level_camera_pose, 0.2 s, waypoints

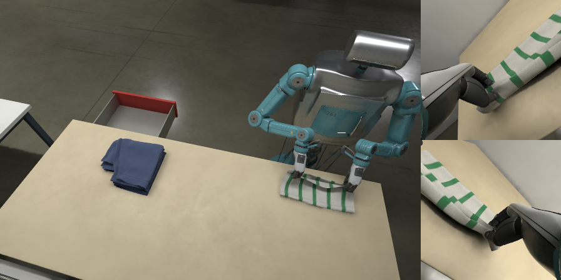R 446 1076 597, 0 100 0, -25 0 -97, 0, tips 15 46 122, 20 58 125, 4 55 123. L 681 1077 530, 0 100 0, 25 0 97, 0, tips 17 -41 123, 22 -56 124, 5 -56 124. Base. Camera 1951, 0 80 60, 100 -1 0
R611769399500600500475500403000t500500500i500500500m500500500 L670769383500600500525500597000t500500500i500500500m500500500 B500500500

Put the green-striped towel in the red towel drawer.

R611768399500600500476500403000t504522489i499479492m501494497 L670768382500600500525500597000t502475487i497518492m499507496
